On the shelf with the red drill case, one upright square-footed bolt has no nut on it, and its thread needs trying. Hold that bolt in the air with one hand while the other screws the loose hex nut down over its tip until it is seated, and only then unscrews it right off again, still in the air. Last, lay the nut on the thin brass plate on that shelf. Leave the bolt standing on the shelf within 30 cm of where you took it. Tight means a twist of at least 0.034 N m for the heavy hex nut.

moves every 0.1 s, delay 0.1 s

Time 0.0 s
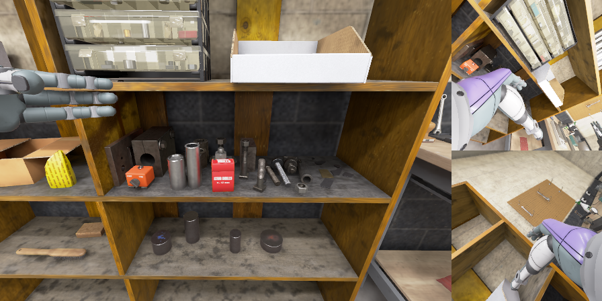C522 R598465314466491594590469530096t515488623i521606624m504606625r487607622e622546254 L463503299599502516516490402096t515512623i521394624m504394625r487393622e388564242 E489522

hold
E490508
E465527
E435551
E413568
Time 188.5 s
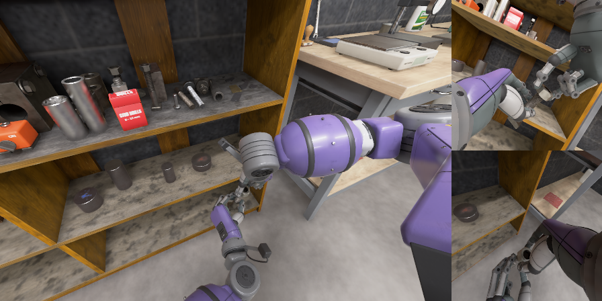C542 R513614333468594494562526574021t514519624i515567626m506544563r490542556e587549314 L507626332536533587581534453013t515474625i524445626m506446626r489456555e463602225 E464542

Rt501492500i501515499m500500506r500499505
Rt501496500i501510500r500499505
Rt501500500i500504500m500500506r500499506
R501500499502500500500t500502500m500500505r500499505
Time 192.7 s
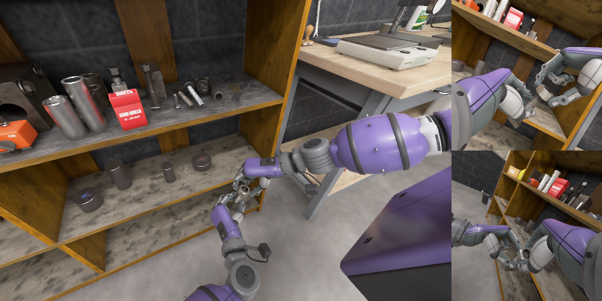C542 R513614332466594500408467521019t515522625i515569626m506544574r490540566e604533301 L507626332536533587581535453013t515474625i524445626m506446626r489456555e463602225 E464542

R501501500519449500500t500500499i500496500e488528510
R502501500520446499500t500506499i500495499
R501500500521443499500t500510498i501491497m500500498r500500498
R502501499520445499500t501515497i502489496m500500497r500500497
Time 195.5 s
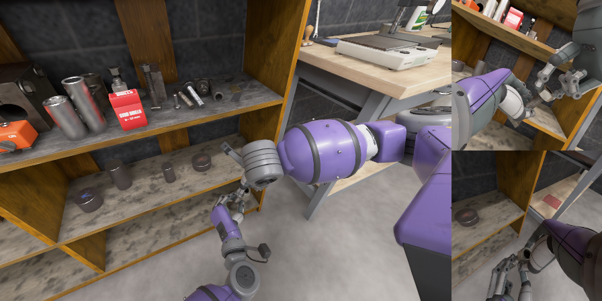C542 R514614332466594500563523574018t515522624i515568625m507544563r490542556e588550313 L507626331536533587581535453013t515474625i524446625m508446626r489456555e463602225 E464542

Rt500496500i500504500
Rt500492500i500511500m500500505r500499504
Rt500494500i500509500m500500506r500498506
Rm500500506r500498506
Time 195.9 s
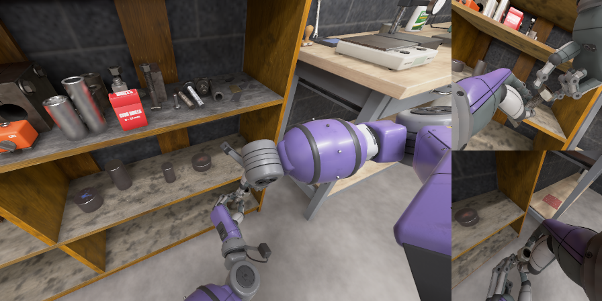C542 R514614332466594500563523574025t515518624i515573625m507544564r490542557e588550313 L507626332536533587581535453013t515474625i524446625m508446626r489456555e463602225 E464542

Rm500500506r500499506
Rr500500504
Rm500500503
Lt506471490i497514494m497512493
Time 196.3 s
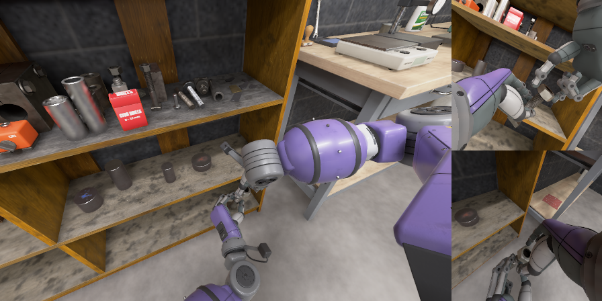C542 R514614332466594500563523574032t515515624i515579625m507543573r490540565e588550313 L507626332536533587581535453013t515474625i524446625m508446626r489456555e463602225 E464542

hold
R500500500494516500500
R500500500486537500500
R499500501481551500500m500500501e473511513
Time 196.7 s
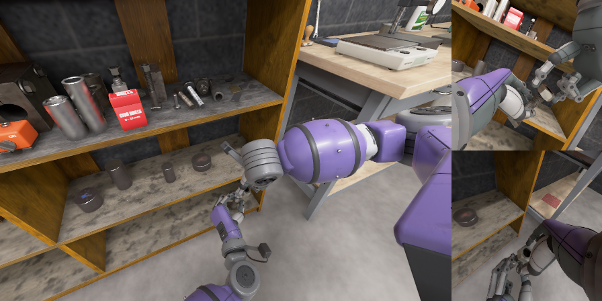C542 R514614332465594500568525569032t515514624i515579625m507544574r490540566e587551314 L507626332536533587581535453013t515474625i525446625m507446625r489456555e463602225 E464542

R500500500480555499500
R500499499480555499500
R500499499479556500500
R500500500480556500500
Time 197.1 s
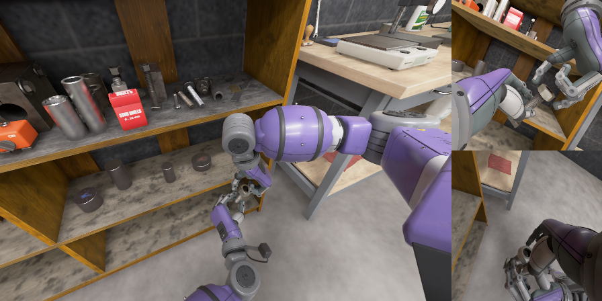C542 R514614332466594500594534496032t515514624i515579625m507544574r490540566e577555318 L507626332536533587581535453013t515474625i525446625m507446625r489456555e463602225 E464542

R500500500480555500500
R499500499480554500500
R500500499480555500500e511499495
R500500499479556500500
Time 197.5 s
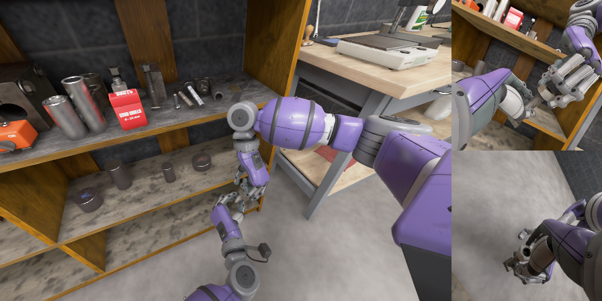C542 R514614332466594500560522423032t515514624i515579625m507544574r490540566e577557317 L507626332536533587581534453013t515474625i525446625m507446625r489456555e463602225 E464542

R500500500480555500500
R500500500480555500500
R500500499480555500500
R500499499481554501500
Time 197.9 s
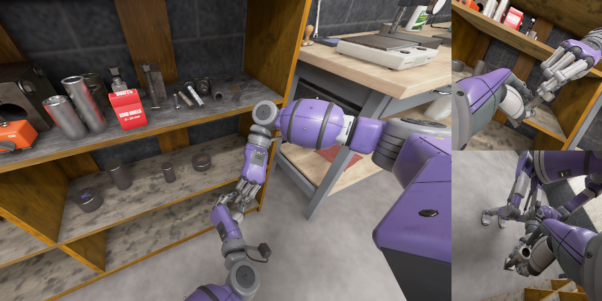C542 R513614332466594499485494401032t515514624i515579625m507544574r490540566e585556313 L507626332536533587581534453013t515474625i525446625m507446625r489456555e463602225 E464542

R500499499480556501500 Lt507471490m498511494
R500500500481555500500
R500500500481555500500
R500500499481553501500
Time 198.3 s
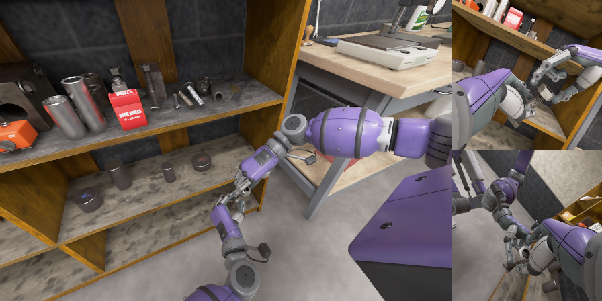C542 R513614332466594500421471446032t515514624i515579625m507544574r490540566e598547306 L507626332536533587581535453013t516474625i525446625m506446625r489456555e463602225 E464542

R500500499481553501500 Lm500510495
R501501499486539500500
R501502498493519499500
hold
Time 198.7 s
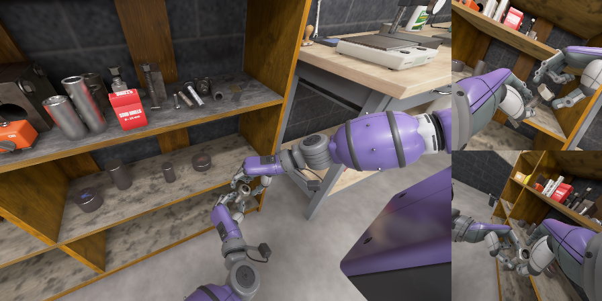C542 R513613333465594500407466513032t515515624i515579625m507544574r490540566e604534302 L507626332536533587581535453013t516474625i525446625m506446625r489456555e463602225 E464542

hold
hold
Rt500505500i500495500
R500499499
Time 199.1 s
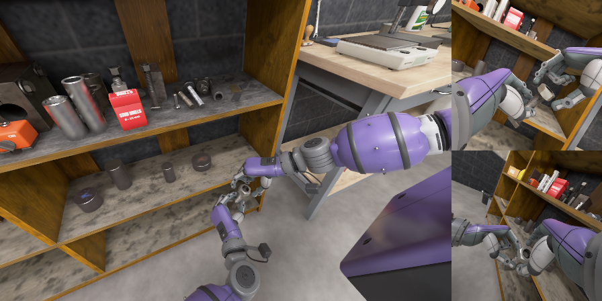C542 R513614332466594500408467521032t515515624i515579625m507544574r490540566e604533301 L507626332536533587581535453013t516474625i525446625m507446625r489456555e463602225 E464542

Rt500505500i500495500
Rt500504500i500495500
Rt500503500i500495500
Rt500503500i500495500
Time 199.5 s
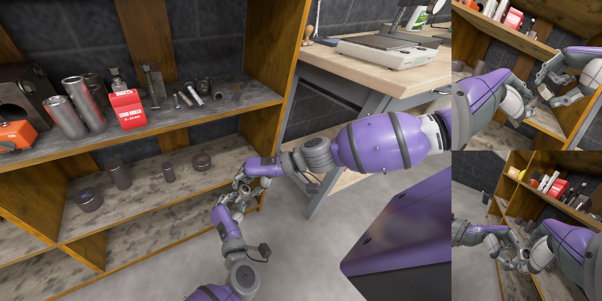C542 R513614332466594500408467521022t515520624i515572625m507544574r490540566e604533301 L507626332536533587581535453013t516474625i525446625m507446625r489456555e463602225 E464542

Rt500504500i500495500
Ri500495500
Rt500501500i500495500
Rt500502499i500497499
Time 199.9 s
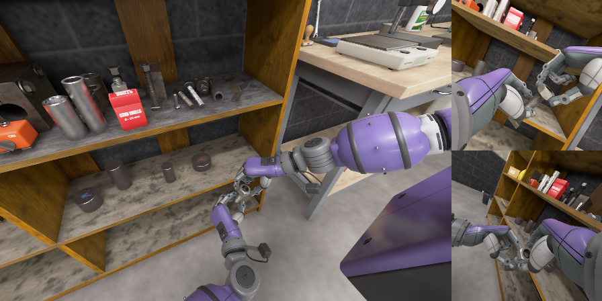C542 R513614332466594500408467521018t515523624i515568626m507544574r490540566e604533301 L507626332536533587581534453013t516474625i525446626m507446625r489456555e463602225 E464542

Rt500507499i501493498m500500498r500500499
Rt501512498i502490497m500500497r500500497
Rm500500497
Rt501512497i501489497m500500497r500500497
Rm500500497r500500497
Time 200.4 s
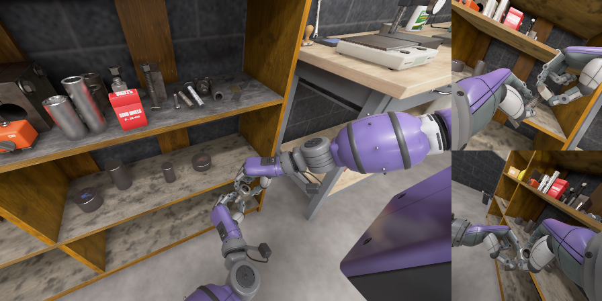C542 R513614332466594500408467521016t515524624i516566625m507544572r490540563e604533301 L507626332536533587581535453013t516474625i525446626m507446625r489456555e463602225 E464542

Rm500500497
R499499500505487501500m500500497r500501497
R499499500513465501500
R500500500519450500500m500500497r500501497
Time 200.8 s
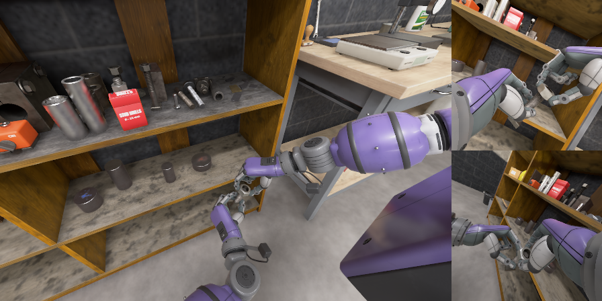C542 R513613332465594500407466515016t515524624i515566625m507544568r490540560e604534302 L507626332536533587581535453013t516474625i525446626m507446625r489456555e463602225 E464542

R501501499520446499500e483535512
R501500499520445499500m500500497r500501498
R501500500520445499500
R501500500520445500500
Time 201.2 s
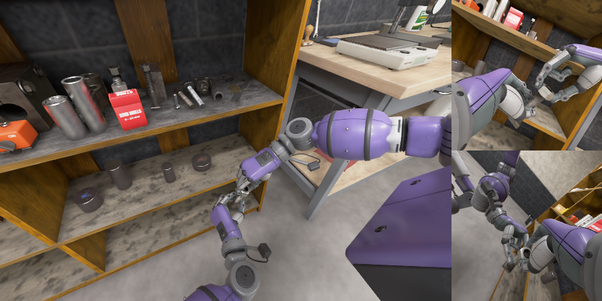C542 R513614332465594500425472440016t516524624i515566625m507544565r490542557e598547306 L507626331536533587581535453013t517474625i525446626m507446625r489456555e463602225 E464542

R501500500520443500500m500501498r500501499
R500500500520444499500
R500500500520445499500 Lt505470489i495515493
R500499501521444500500e475502514
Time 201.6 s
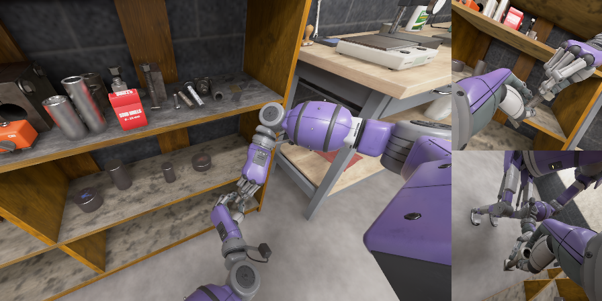C542 R514614332465594499491496401016t516524624i515566625m507545563r490543556e585557313 L507626331536533587581534453013t516474625i525446626m507446625r489456555e463602224 E464542

R500499501521443500500
R500499500520444500500
R500499500520444499500
R500499500520446500500
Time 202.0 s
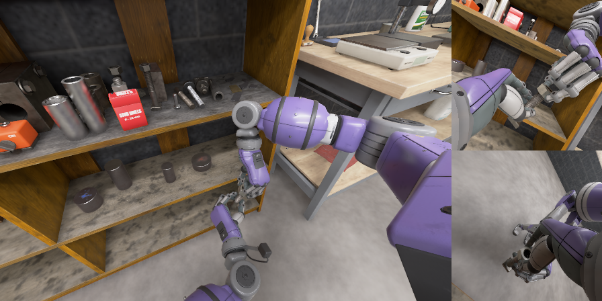C542 R514614332465594499564523427017t516524624i515566625m507545562r490543556e577557317 L507626332536533587581535453013t516474625i524446625m507446625r489456555e463602225 E464542

R500499501520445500500
R500500501520445500500
R500499500520445500500
R500499500521445500500t499512498
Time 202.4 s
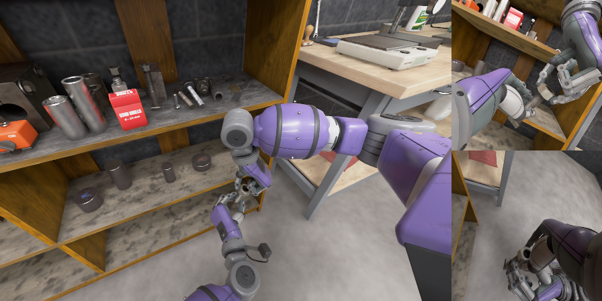C542 R514614332466594499594534501017t516524624i515566625m507545562r490543556e578556317 L507626332536533587581535453013t516474625i524446625m507446625r489456555e463602225 E464542

R500499500520445500500
R500499500515459500500
R500500499507480500500
R500500500
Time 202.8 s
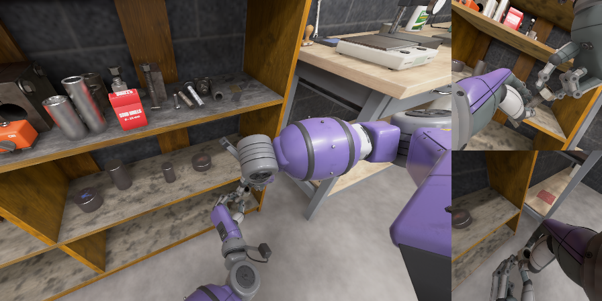C542 R514613332466594500567524571017t515524624i515566625m507545562r490543556e587551314 L507626331536533587581535453013t515474625i524446625m507446625r489456555e463602225 E464542

hold
hold
hold
R501500500
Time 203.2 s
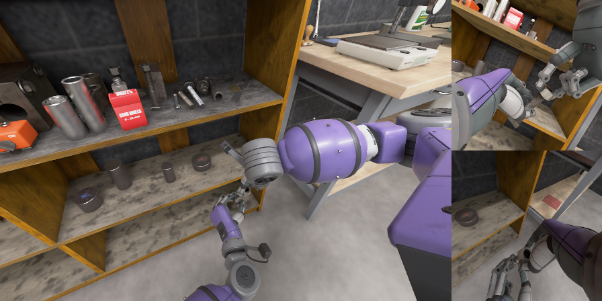C542 R514613332466594500563523574016t515524624i515567625m507545562r490543556e588551313 L507626331536533587581535453013t515474625i524446625m507446625r489456555e463602225 E464542

R502500501
hold
hold
Rt501511498
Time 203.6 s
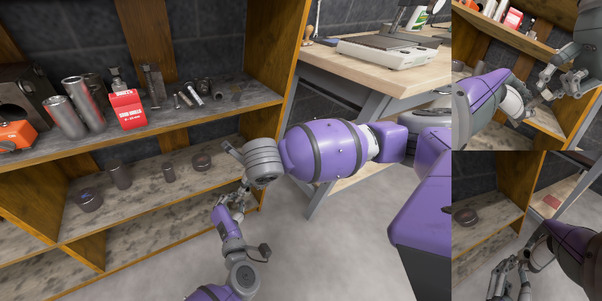C542 R514614333466594500563523574017t515524624i515566625m507545562r490543556e588550313 L507626332536533587581535453013t515474625i524446625m507446625r489456555e463602225 E464542

Rt500505499i501495499
Rt499500500i500501500
Rt500499500
Rt500499500i500502500
Rt500498500i500502500
Rt500497500i500503500
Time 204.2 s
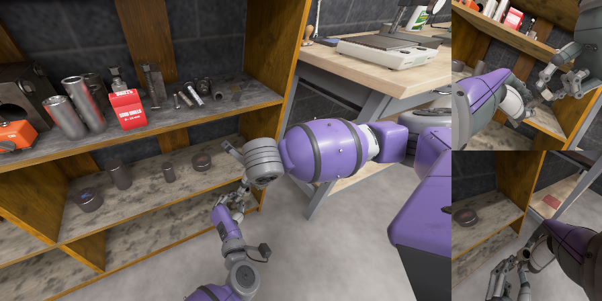C542 R514613333466594500563523574020t515522625i515568625m507545562r490543556e588550313 L507626332536533587581535453013t515474625i524446625m507446625r489456555e463602225 E464542

Rt500491500i500509500m500499505r500498504
Ri500509500m500498507r500497506
Rt500496500i500507500m499499509r500497507
Rm499500506r500499506
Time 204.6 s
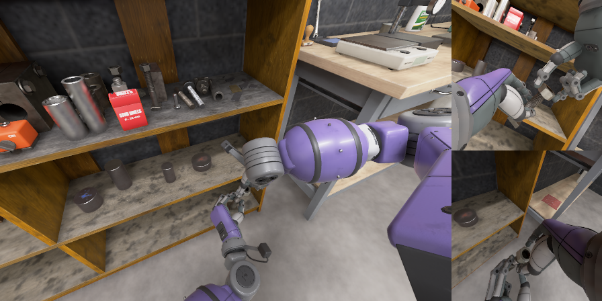C542 R514613333466594500563523574031t515514625i515577625m507543568r490540560e588550313 L507626332536533587581535453013t515474625i524446625m507446625r489456555e463602225 E464542

Rm500501504r500500504
Rm500500503r500501503
Rm500500502
R499500499
R499500499495514500500e491501506
